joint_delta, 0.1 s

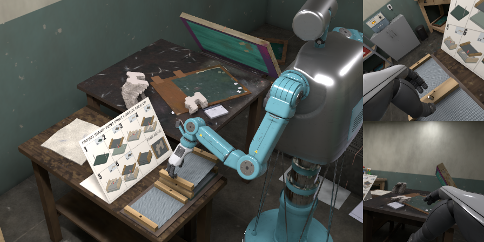R joints -67 49 16 115 18 27 58, 241 -338 199, 43 61 -67, 89 -17 41, 96, tips 15 -12 123, 21 106 124, 4 106 125. L joints 6 26 0 105 0 -100 94, 401 417 137, 13 -20 -97, -1 -98 20, 36, tips 15 -21 124, 21 -72 125, 4 -73 126. Torso joints 370. Base. Camera -489 1588 1500, 47 -64 -60, -80 -60 1

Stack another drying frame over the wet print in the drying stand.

Rt500500500i500500500m500500500 L493514479548508490460501t500500500i500500500m500500500
